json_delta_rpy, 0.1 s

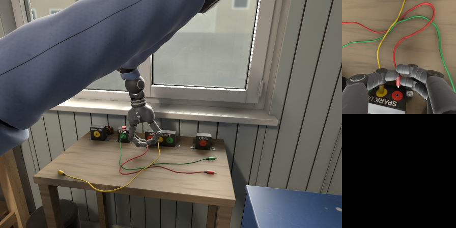R 637 -584 39, -4 -15 -99, 27 95 -15, 0, tips 0 -13 158, 15 2 160, -15 12 161. Base. Camera -171 -557 467, 93 -15 -34, -15 -99 2

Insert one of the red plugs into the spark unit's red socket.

{"arm": {"position": {"x": 5.1, "y": -1.6, "z": -0.4}, "rotation": {"roll": -0.1, "pitch": -0.7, "yaw": -0.8}}}
